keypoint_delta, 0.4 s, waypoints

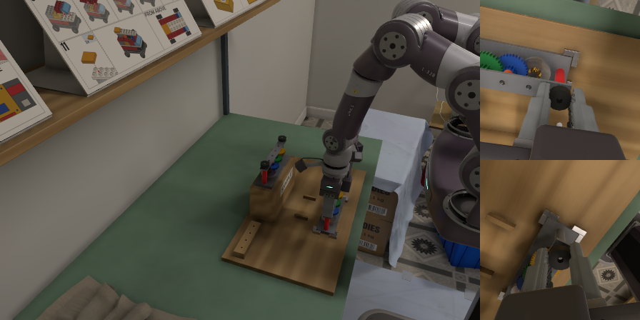R 299 691 969, 0 100 0, 95 0 30, 23. L 238 691 826, 0 100 0, -38 0 -93, 23. Base. Camera 789, 0 54 84, 100 1 0

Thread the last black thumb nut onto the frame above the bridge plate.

R501500502521500508478500490 L500500501507500522493500477 B500500500
